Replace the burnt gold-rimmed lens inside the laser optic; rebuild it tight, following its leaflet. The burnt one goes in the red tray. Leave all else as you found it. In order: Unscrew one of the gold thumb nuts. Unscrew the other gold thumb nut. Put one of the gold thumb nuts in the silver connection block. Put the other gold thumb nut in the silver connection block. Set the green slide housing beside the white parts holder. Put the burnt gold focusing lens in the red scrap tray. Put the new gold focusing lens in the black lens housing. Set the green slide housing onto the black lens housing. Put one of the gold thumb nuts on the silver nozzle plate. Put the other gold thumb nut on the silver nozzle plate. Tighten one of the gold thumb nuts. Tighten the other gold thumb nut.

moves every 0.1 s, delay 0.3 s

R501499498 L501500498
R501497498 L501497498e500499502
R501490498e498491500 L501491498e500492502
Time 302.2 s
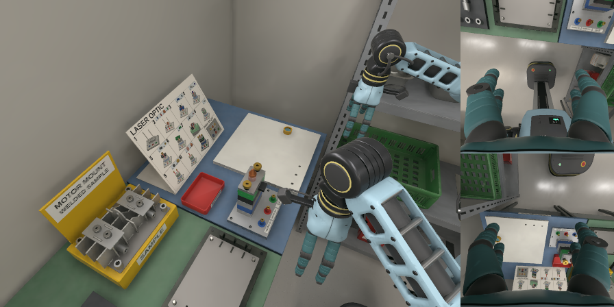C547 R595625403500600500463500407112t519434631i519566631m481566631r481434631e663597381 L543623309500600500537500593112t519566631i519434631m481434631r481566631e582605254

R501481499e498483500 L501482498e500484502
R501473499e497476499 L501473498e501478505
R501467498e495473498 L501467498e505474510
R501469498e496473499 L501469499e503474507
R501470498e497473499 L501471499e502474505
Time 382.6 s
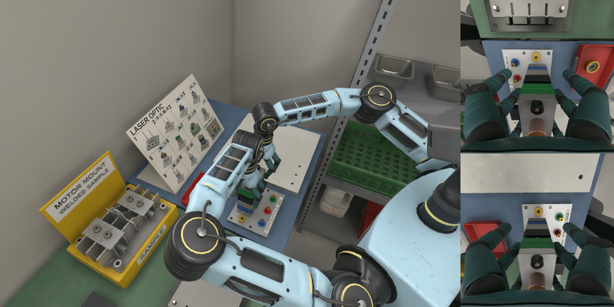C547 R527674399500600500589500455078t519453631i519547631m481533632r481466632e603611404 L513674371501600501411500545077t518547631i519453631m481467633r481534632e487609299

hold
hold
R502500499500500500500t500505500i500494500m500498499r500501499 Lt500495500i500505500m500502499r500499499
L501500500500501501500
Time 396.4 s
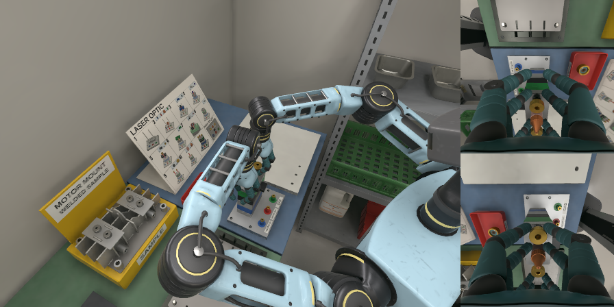C547 R524664393500600501589500455018t519483631i519517631m481516631r481484631e602606401 L511664365501600501411500546016t518516631i519484631m481485631r481516631e487605293

R499501533r500516496 L498499533r500484497
R485499516500500500500r500516496 L484499516r500484496
R474499492r500505499 L473499495r500495498
R473500475r500499500 L471500478r500500499
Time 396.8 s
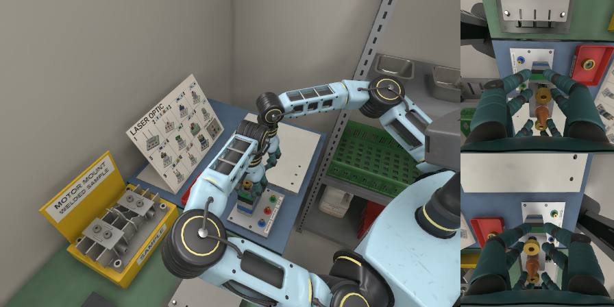C547 R529664400500600500589500455016t519484631i519517631m481515631r481474633e608606406 L516664372501600500410501545016t518516631i519484631m481485631r481527633e490603302

R483501470r500497501 L481501471i500505499r500502501
R494501463 L492501465m500509498
R503501467m500487497 L503501468i500501500m500515497
R516500482m500486496 L517501482m500515497
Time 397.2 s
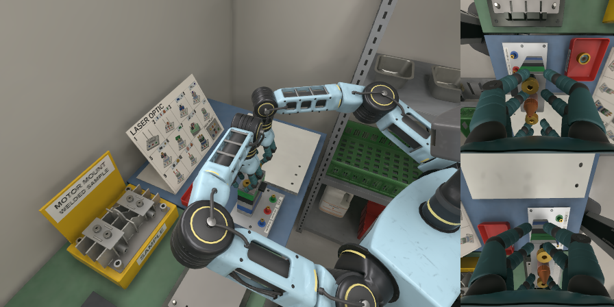C547 R526664404501600501589499454016t519484631i519517631m481521632r481486630e601608401 L512664376501600500411501546018t519517631i519482631m481476633r481514630e489605302

R527499504m500495498 L529500503m500505499
R530499520t500501500m500499500 L531499520m500499500e509491526
R521499529t500503500m500502501 L521499529
R510500537r500509498 L509499536r500492498
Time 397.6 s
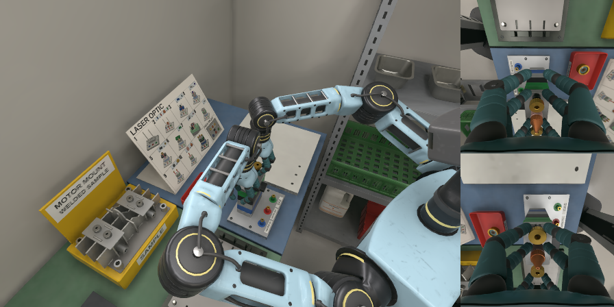C547 R524664393501600501589500455018t519483631i519517631m481516631r481484631e602606401 L510664365501600501411500545016t519516631i519484631m481485631r481516631e487606293

R499501533r500516497 L498499532r500483496
R485499515r500516496 L483498515r500484496
R474499492r500504499 L472498495r500495499
R472500476r500499500 L470499478r500501500
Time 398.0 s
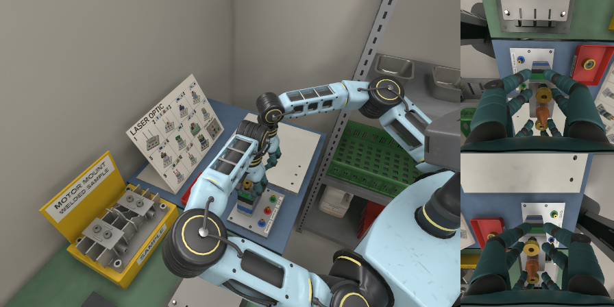C547 R530664400500600501589500455016t519484631i519517631m481515631r481474633e608606406 L516665372501600500411501545016t519516631i519484631m481484631r481527634e490604303

R482501470 L481501471i500505499
R493501463 L493502465i500502499m500510498
R503501467m500487497 L504502468m500516497
R517500482m500486497 L517501482m500515497
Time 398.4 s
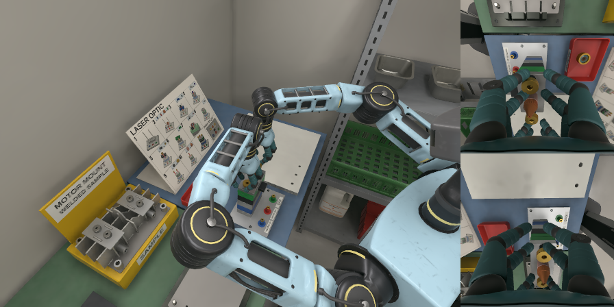C547 R526664404501600501589499454016t519484631i519517631m481521632r481486631e601609401 L512664376501600500411501546018t519517631i519482632m481475633r481514631e489605302

R528499504m500495499e525489518 L528499503m500505499
R530499520m500499500 L530498520m500499500
R521499528m500502500 L520498529
R509500537r500509498 L509499536r500492499
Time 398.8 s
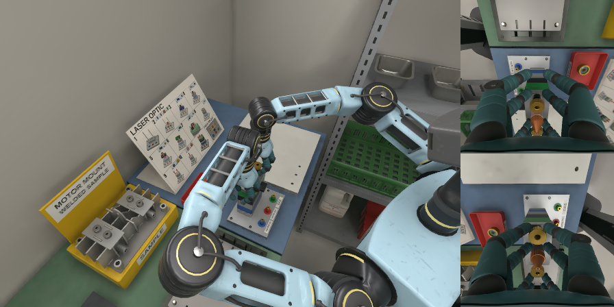C547 R524664393501600501589500455018t519483632i519517631m481516631r481484631e602607401 L511665365501600501411500546016t519516631i519484631m481485631r481516631e487606293

R499501533m500501500r500517496 L498500532r500484497
R484500516r500517496 L484499516r500483496
R474499492r500505499 L473499495r500495498e495503487
R472500476r500499500 L470500478i500502500r500500501
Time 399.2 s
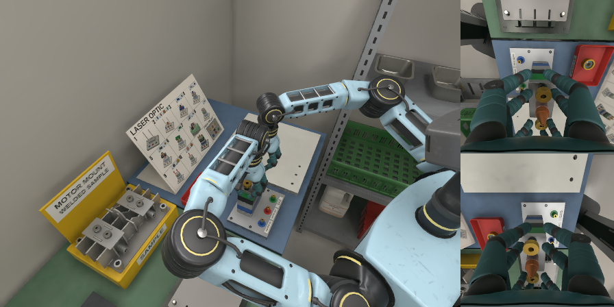C547 R530664400500600501589500455016t519484632i519517631m481516631r481473633e608606406 L516664372500600500411500545016t519516631i519484631m481485631r481528633e490604303

R483500470r500497501 L481500471i500505499r500503501
R494501463 L493501464i500502500r500502501
R503501467m500487498 L503501468m500515497
R516501482m500486497 L517501482m500515497
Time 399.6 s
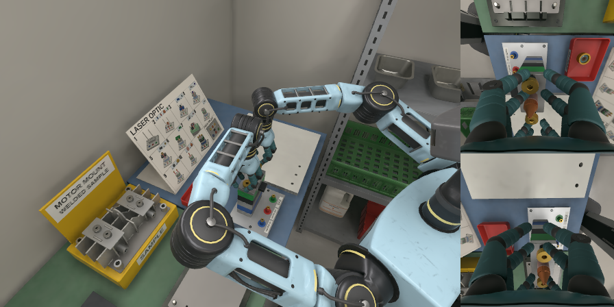C547 R526664404501600501589499454016t519484631i519517631m481521632r481486630e601609401 L512664376501600500411500546018t519517631i519482631m481476633r481514630e489605302

R527500504m500495499 L528500503m500505499
R530499520m500499500 L530499521m500500501
R521499528t499503499m500502501 L520499529m500497501
R509500537 L509499536r500493498
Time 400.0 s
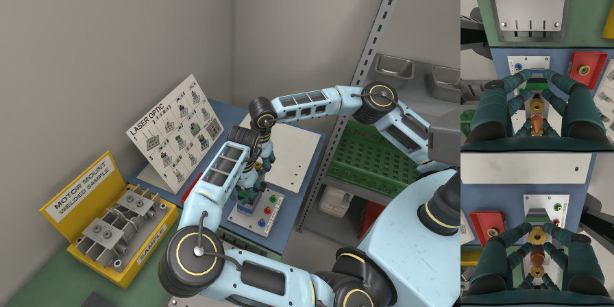C547 R524665393501600501589500455018t519483632i519517631m481516631r481485631e602607401 L511665365501600501411500545016t519516631i519484631m481485631r481516631e487606293

R499501533r500516497 L498499532r500484497
R485499516m500501500r500516496 L484498516r500484496
R474499492t500499500r500505499 L473499494r500495499
R472499476r500500499 L470500478t500498499i500502499r500501500e492503476
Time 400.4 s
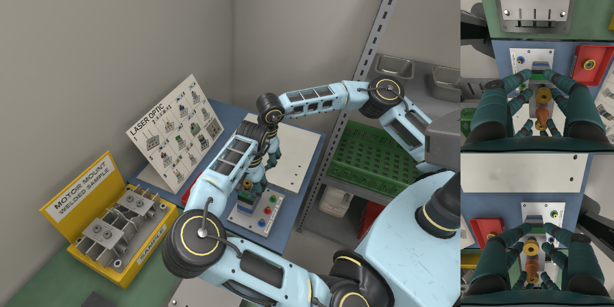C547 R530665400500600501589500455016t518484631i519517631m481515631r481473633e608606406 L516665372501600500411501545016t519516631i519484631m481485631r481527634e490604303

R482501470r500498501 L480501471i500505499
R493501464 L493501465m500510498
R504501468m500486497 L504501469i500501500m500516496r500501500
R517500483m500486496 L518501483m500515496
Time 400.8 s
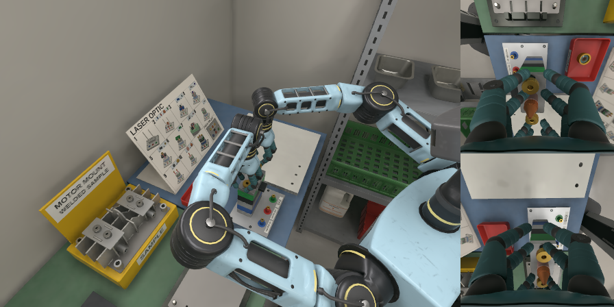C547 R526664403501600500589499454017t518484631i519517631m481522633r481486630e601609401 L512664376501600500411501546018t519516631i519482632m481475633r481514631e489605302

R527499504m500495499 L528500503m500504499
R530499520m500499500 L530498520m500499500
R521499528t501504499m500502501 L520498528
R509501537 L509499536r500491498
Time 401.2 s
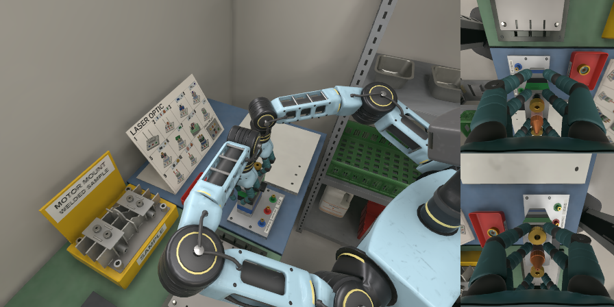C547 R524665393501600501589500455019t518482632i519517631m481516631r481484631e602607401 L511665365501600501411500546015t519516631i519484631m481485631r481516631e487606293

R498501533t500501500r500517496 L498500532r500483497
R484499515r500515496 L483499515r500483496
R474499492r500504499 L472499494r500495499
R473500476 L470500478t499498500r500501500
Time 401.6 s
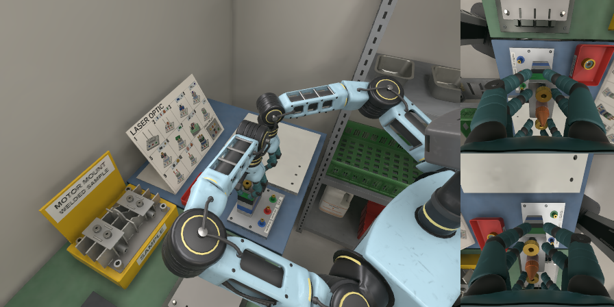C547 R530665400500600501589500455016t519484631i519517631m481515631r481473634e608607406 L516665372500600500411500545015t519516631i519484631m481484631r481527633e490604303

R483501470r500498501 L481501471i500505498
R493501463e495494492 L493501465i500502499m500510498e494502470
R503501467m500488497 L504501468m500516497e497499480
R516500483m500486497r500499500 L517501482m500515497e502494496
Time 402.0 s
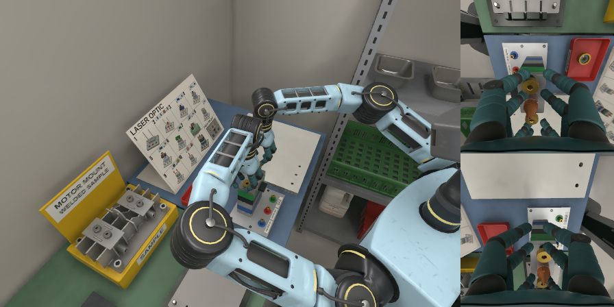C547 R526665404501600501589499454016t518484631i519517631m481521632r481486631e601609401 L512664376501600500411501546017t519516631i519483632m481475633r481514630e489606302

R527499504m500495499 L528500503i500499500m500505499e505493513
R530499520m500499500 L530499520m500499500
R521499528m500502500 L520499528
R510500537r500509498 L509499536r500492499
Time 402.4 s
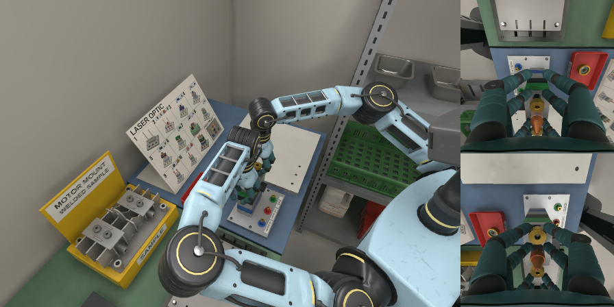C547 R524665393501600501589500455018t518482632i519517631m481516631r481484631e602606401 L511665365501600501411500546015t518516631i519484631m481485631r481516631e487606293

R499501533m500501500r500517496 L498500532r500483497
R484499516r500516496 L483499515r500483496
R473499492r500504499 L473499495r500495498
R472500476r500499500 L471500478r500501500
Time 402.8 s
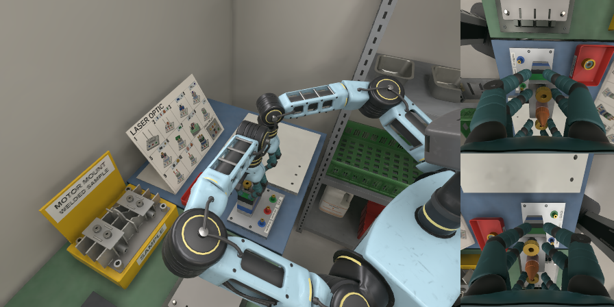C547 R530665400500600501589500455016t518484631i519517631m481516631r481473633e608606406 L516665372500600500411500545016t518516631i519484631m481484631r481527633e490604303

R484501471 L481501472i500506499
R497501468r500498501 L494502468i500502500
R500501471m500488498 L499501471m500515497
R502500484m500486497 L501501482m500515497
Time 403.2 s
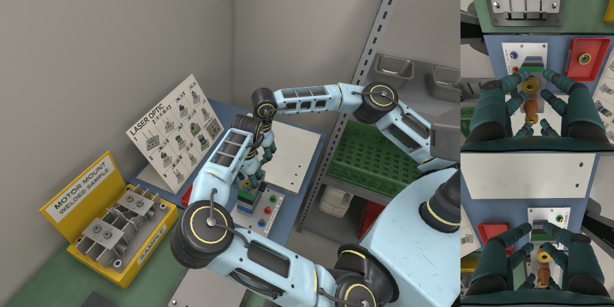C547 R525665404501600501589499454016t518484631i519517631m481521632r481486630e601609401 L512664376501600500411500546018t518516631i519482631m481476633r481514630e489605302

Rm500494499 Lm500506499
Rm500499500 Lm500501500
Ri500499500m500502500 Lm500498501
hold
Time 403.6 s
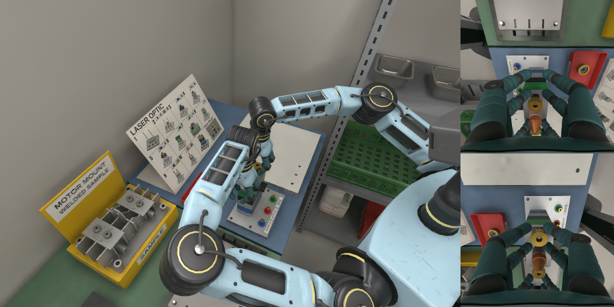C547 R524665394501600501589500455017t518484631i519517631m481516631r481484631e601608400 L509665366501600501411500546016t518516631i519484631m481484631r481516631e487606293

hold
Lm500499500
R501500500
R501500500 L501499500
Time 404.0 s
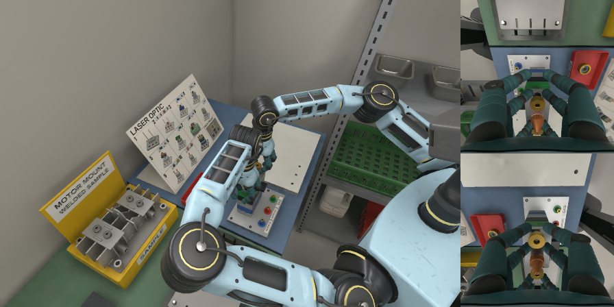C547 R525665395500600500589500455016t518484631i519516631m481516631r481484631e601607401 L511665366500600500411500546016t518516631i519484631m481485631r481516631e487606293

L501499500
hold
hold
hold
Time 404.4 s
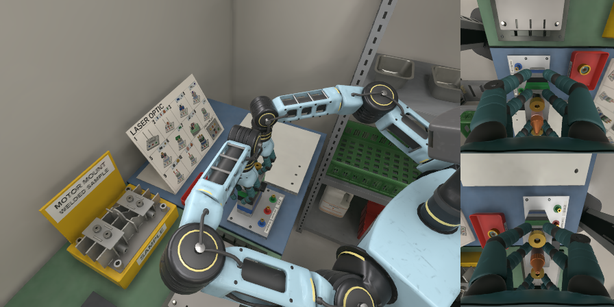C547 R525665394500600500589500455016t518484631i519516631m481516631r481484631e601607401 L510665366500600500411500546016t518516631i519484631m481484631r481516631e487606293

hold
R509499499t500496500i500504500m500504500r500496500 L509500500t500504500i500496500m500496500r500504500
R515499500 L517500503
R520498510 L521499513m500496500
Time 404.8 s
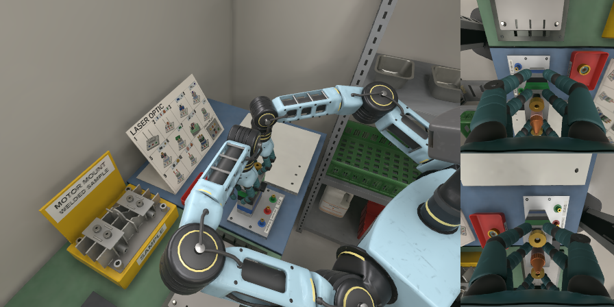C547 R524665394500600500589500455016t518484631i519516631m481516631r481484631e601607400 L510665366500600500411500546016t518516631i519484631m481484631r481516631e487606293

R519499522 L520499523
R513500531 L513499530e510494530
R506500531r500509498 L506500530r500492499
R495499518r500510497 L495499517r500491498
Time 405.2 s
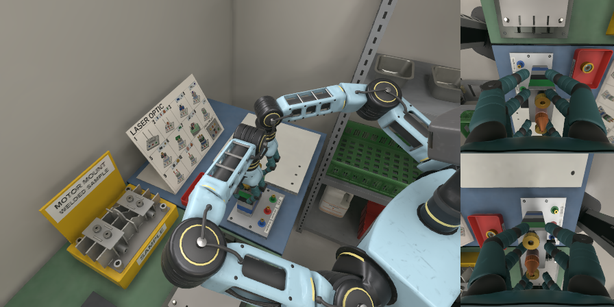C547 R528665395500600501589500455023t518480631i519520631m481520631r481474633e604606403 L514665368500600500411500545023t518520631i519480631m481481631r481525632e488606296

R483499500r500504499 L482499500r500496499
R477500483r500501500 L477500483r500499500
R479500473r500499501 L479500473r500501500
R490500469m500498500 L489500470
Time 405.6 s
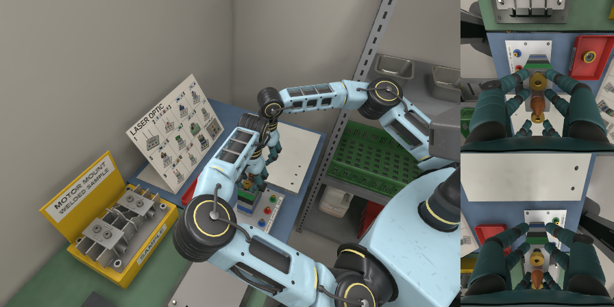C547 R529665405500600500589500455024t518480631i519520631m481520631r481481631e606608405 L515665377500600499411500546024t518520631i519480631m481480631r481520631e490604304

R498501470m500490499r500499500 L497500471m500509498
R509501483m500490499 L508500483m500509498
R520500498m500497499 L520500497m500503499
R525499515 L525499514
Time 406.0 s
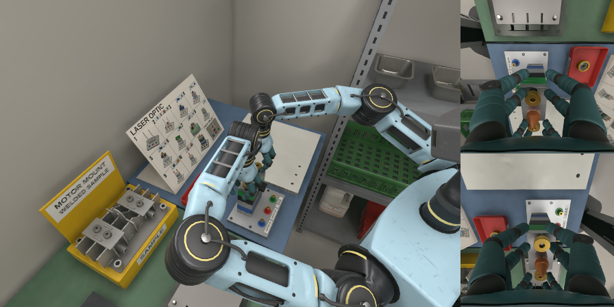C547 R524665396501600500589500455024t518480631i519520631m481524632r481480631e600609400 L510665369500600500411500546024t518520631i519480631m481476632r481520631e488606296

R523499526m500501500 L523499526
R513499530 L513499530m500499501
R505500529r500510498 L505500529r500491499
R493499516r500510498 L494499516r500490499
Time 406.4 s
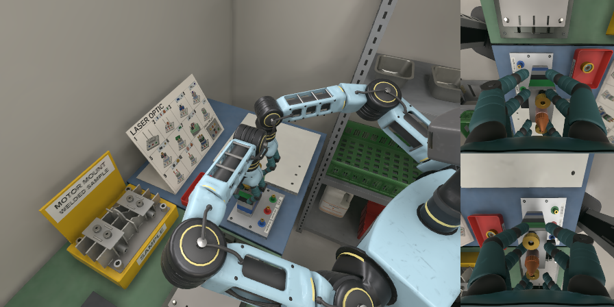C547 R528665395500600501589501455024t518480631i519520631m481519631r481473632e604607403 L514665368500600500411500545024t518520631i519480631m481481631r481526632e488606296

R482499500r500503500 L482500501r500496500e498501496
R477500483 L477500484r500499500
R480500473 L479500473r500501500
R490500469r500499500 L489500469m500504499
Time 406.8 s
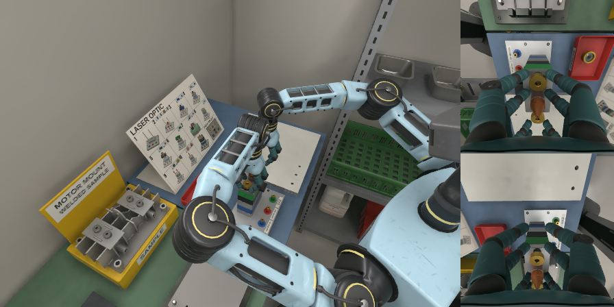C547 R529665404500600500589500455024t518480631i519520631m481520631r481481631e606608405 L515665377500600499411500546024t518520631i519480631m481480631r481519631e490605304

R497501470m500491498 L496500471m500510498
R509501482m500490498e509491504 L508500483m500509498
R520500498m500497499 L520500497m500503499
R525499515 L526499514m500500499
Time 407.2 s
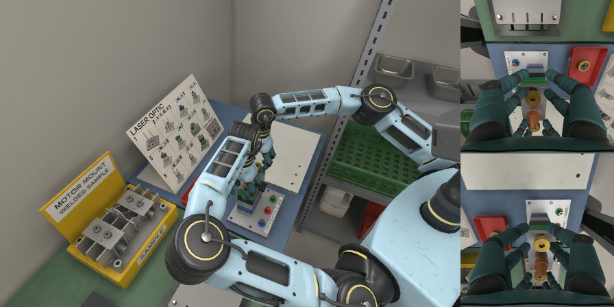C547 R524665396500600500589500455024t518480631i519520631m481524632r481480631e600609400 L510665369500600500411500546024t518520631i519480631m481476632r481520631e488606296

R523499526m500501500 L523499525m500499500
R513500531 L513500530
R505500530r500509498 L505500529r500491498
R494499517r500510498 L494499517r500490498
